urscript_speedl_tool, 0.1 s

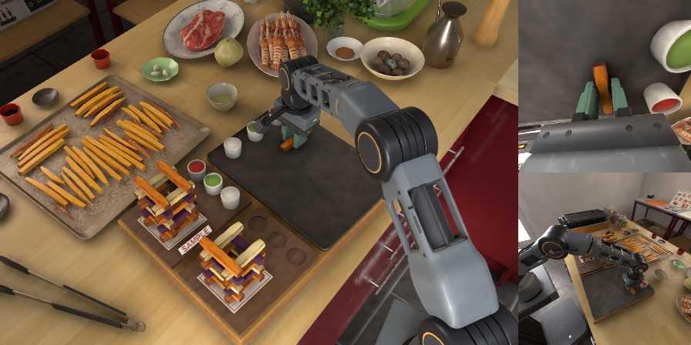R 80 864 808, -1 100 0, -72 0 70, 23. Camera 930, 0 78 63, 100 1 0

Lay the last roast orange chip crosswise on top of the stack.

speedl(in_tool([0.000, 0.000, 0.000, 0.00, 0.00, 0.00]), a=5)
rq_move(221)
